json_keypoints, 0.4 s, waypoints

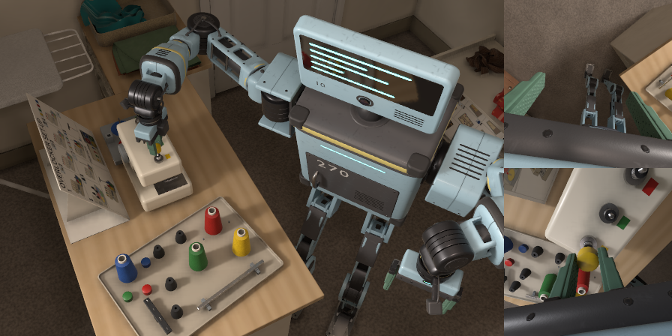R 242 -544 261, 1 0 -100, -98 -19 -1, 27. L 388 254 406, 1 -1 -100, 7 -100 1, 110. Base. Camera 961 176 1430, -54 -30 -79, -50 87 1
{"right": {"points": [240.7, -544.1, 380.6, 264.8, -539.5, 260.8, 218.5, -548.7, 260.4]}, "left": {"points": [387.4, 255.8, 526.2, 392.6, 189.5, 407.0, 383.6, 319.2, 405.4]}, "base": [0.0, 0.0, 0.000]}

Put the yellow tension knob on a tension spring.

{"right": {"points": [240.6, -543.2, 376.2, 261.0, -539.4, 256.4, 222.1, -547.4, 256.0]}, "left": {"points": [387.5, 255.8, 526.2, 392.7, 189.5, 407.0, 383.8, 319.2, 405.5]}}
